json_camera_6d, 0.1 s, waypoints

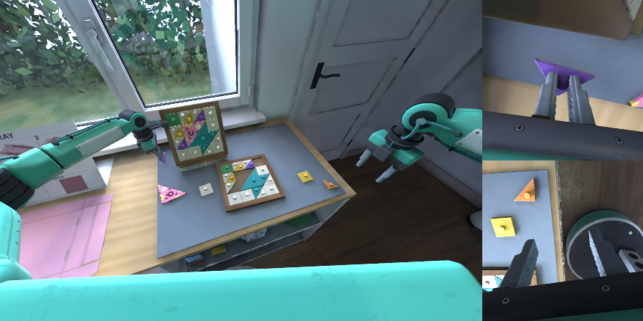R 415 32 515, 0 66 75, 43 67 -60, 60. L -388 -25 772, 11 61 78, 39 70 -60, 13. Base. Head -2 49. Camera 1402, 0 -66 -75
{"right": {"position": [0.415, 0.032, 0.515], "rotation": [0.901, -0.326, 0.286, 0.433, 0.675, -0.598], "gripper": 0.060}, "left": {"position": [-0.388, -0.025, 0.772], "rotation": [0.916, -0.367, 0.163, 0.387, 0.699, -0.602], "gripper": 0.013}, "base": [0.000, 0.000, 0.000], "head": [-0.038, 0.849]}

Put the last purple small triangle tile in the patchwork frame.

{"right": {"position": [0.415, 0.031, 0.515], "rotation": [0.902, -0.327, 0.282, 0.432, 0.678, -0.595], "gripper": 0.060}, "left": {"position": [-0.374, 0.000, 0.751], "rotation": [0.821, -0.499, 0.277, 0.561, 0.619, -0.549], "gripper": 0.009}, "base": [0.000, 0.000, -0.001], "head": [-0.055, 0.849]}
